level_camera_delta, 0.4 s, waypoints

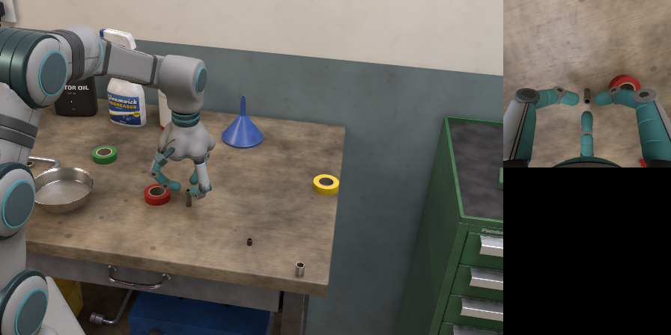R -122 826 1139, 0 100 0, -57 0 82, 32, tips 0 -26 161, 22 13 161, -23 13 161. Camera 1771, 2 56 83, 100 -3 0

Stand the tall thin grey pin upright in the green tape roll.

R500520500500500500501t500500500i500500500m500500500
